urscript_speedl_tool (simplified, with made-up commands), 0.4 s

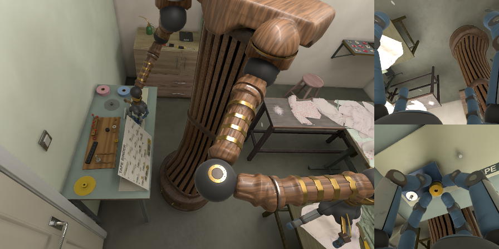R -256 1292 1023, 0 100 0, 93 0 37, 34, tips 0 -27 179, 27 1 179, 0 27 179, -27 0 179. L 535 737 192, 0 100 0, -91 0 -42, 195, tips 0 110 179, 110 0 179, 0 -110 179, -110 0 179. Base. Camera 1339, 8 79 60, 100 -10 0

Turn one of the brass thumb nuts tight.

right: speedl(in_tool([0.000, -0.001, 0.001, 0.00, 0.01, -2.02]), a=5)
right: rq_move(217)
right: set_thumb([0.000, 0.012, 0.000])
right: set_index([-0.013, -0.002, 0.000])
right: set_middle([0.000, -0.013, 0.000])
right: set_ring([0.012, 0.000, 0.000])
left: speedl(in_tool([-0.001, 0.001, -0.001, 0.00, 0.00, 0.00]), a=5)
left: rq_move(0)
left: set_thumb([0.000, 0.000, 0.000])
left: set_index([0.000, 0.000, 0.000])
left: set_middle([0.000, 0.000, 0.000])
left: set_ring([0.000, 0.000, 0.000])
set_base([0.000, 0.000, 0.000])
